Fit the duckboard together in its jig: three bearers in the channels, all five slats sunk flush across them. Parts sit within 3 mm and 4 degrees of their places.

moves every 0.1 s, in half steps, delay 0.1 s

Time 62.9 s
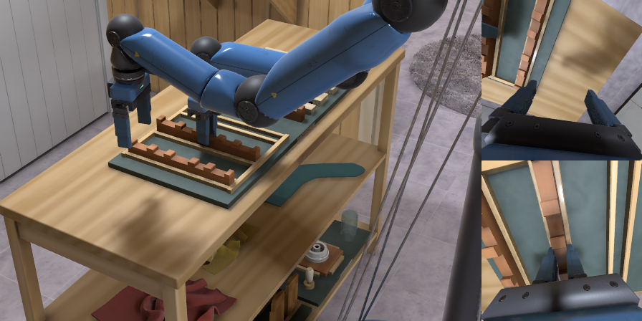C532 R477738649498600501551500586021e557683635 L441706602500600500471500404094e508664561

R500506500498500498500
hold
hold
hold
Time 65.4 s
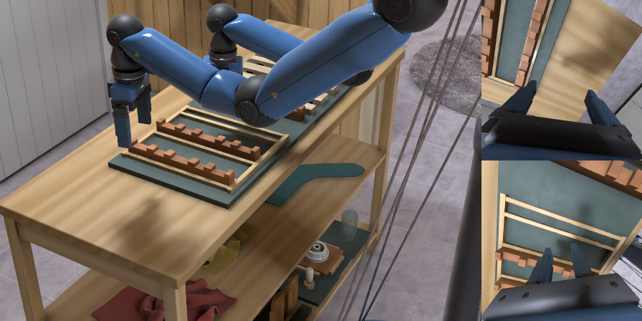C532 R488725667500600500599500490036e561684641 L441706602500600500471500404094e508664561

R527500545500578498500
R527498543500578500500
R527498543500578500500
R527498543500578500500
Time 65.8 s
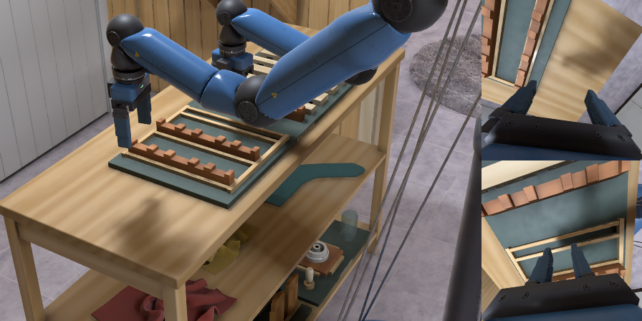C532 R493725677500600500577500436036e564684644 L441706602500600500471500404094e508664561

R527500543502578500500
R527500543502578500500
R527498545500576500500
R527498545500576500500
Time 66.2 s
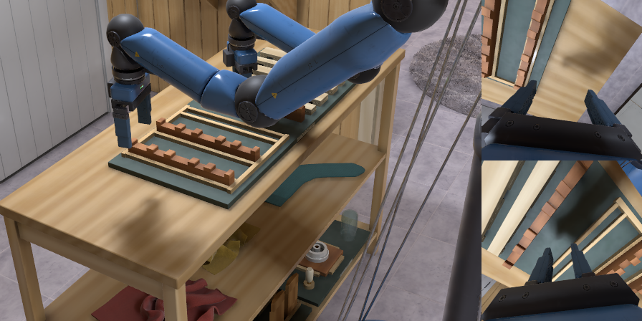C532 R499725686500600500528500404036e566685646 L441706602500600500471500404094e508664561

R527500543500576500500
R524500541500574500500
R522500537500568500500
R518508529500554500500
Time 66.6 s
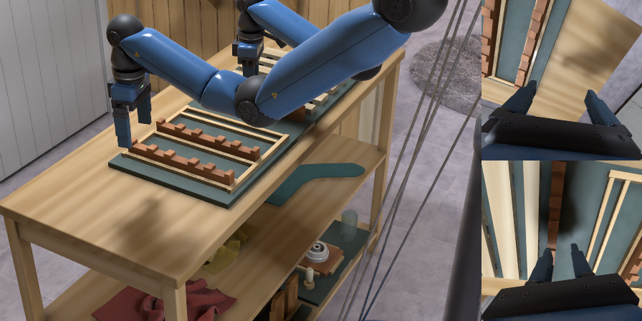C532 R505725696500600500472500404036e567685649 L441706602500600500471500404094e508664561

R513520521500538500500
R509526512500522498500
R504526504
R500516500
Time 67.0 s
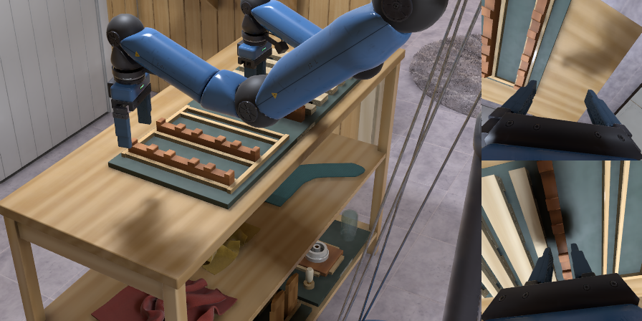C532 R507729700500600499449500414036e568684651 L441706602500600500471500404094e508664561

hold
hold
hold
hold
R502512500
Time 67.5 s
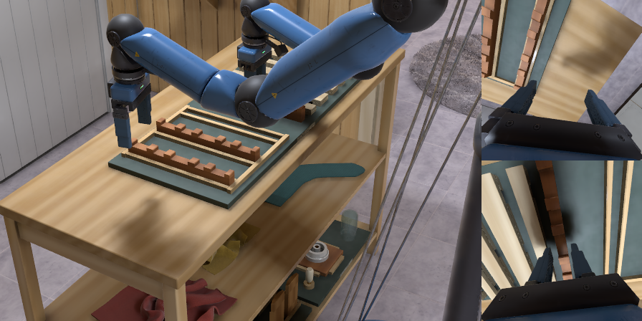C532 R507731700500600500449500414036e568685650 L441706602500600500471500404094e508664561

R502524500502502502500
R500530500
R500528500500500500500
R500522500
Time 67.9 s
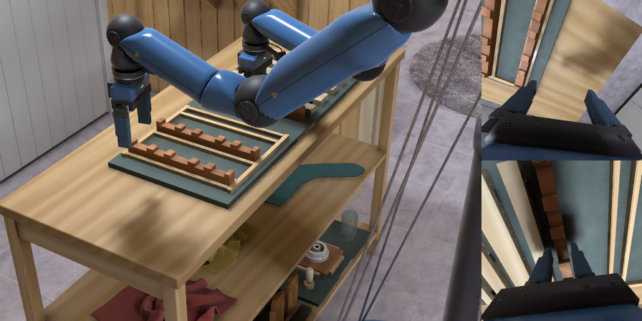C532 R507736700500600500448500415036e569685650 L441706602500600500471500404094e508664561

R500514500500500500464
R500506500
hold
hold
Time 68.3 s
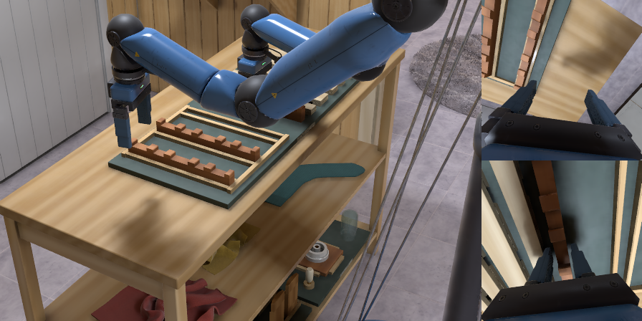C532 R507739700500600500448500414036e569685650 L441706602500600500471500404094e508664561

hold
hold
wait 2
R500496500
R500472498
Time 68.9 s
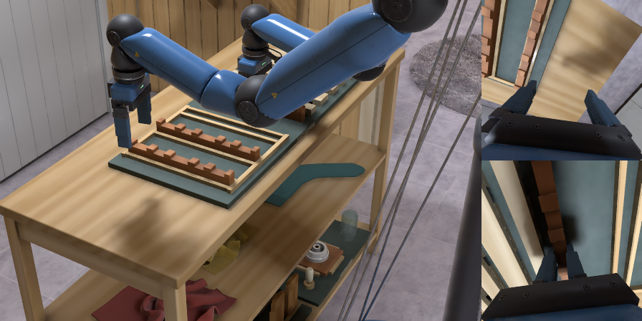C532 R507739700500600500448500414021e569685650 L441706602500600500471500404094e508664561

R498448496
R489444481
R476456459500500502500
R458476432502500504500
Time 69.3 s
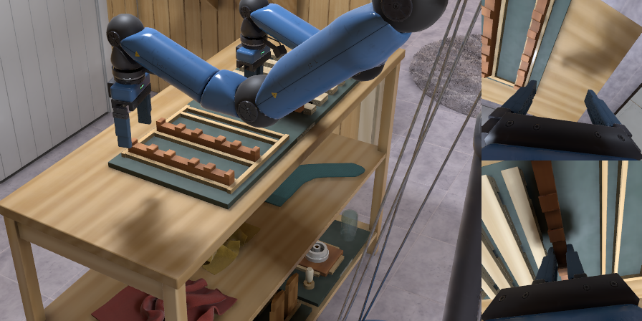C532 R505729697500600500448500414021e569685649 L441706602500600500471500404094e508664561

R445494411
R447502413502498504500
R456504428
R471512454
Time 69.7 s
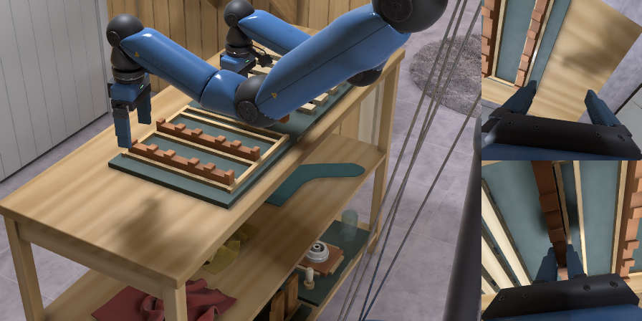C532 R494728679497600503449501414021e567685644 L441706602500600500471500404094e508664561

R485518475
R493522488
R498520494500500502500
R500512498
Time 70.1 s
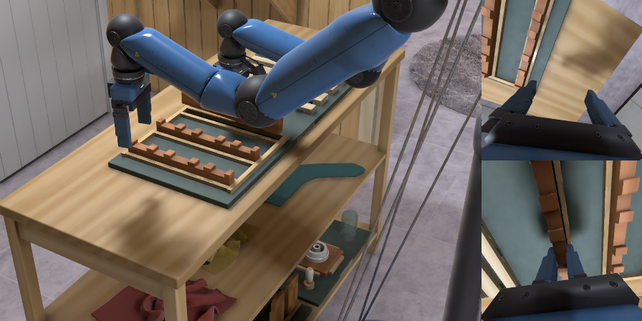C532 R491732674497600502449500414021e566685642 L441706602500600500471500404094e508664561

hold
hold
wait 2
R500504500
R500510500500500502500
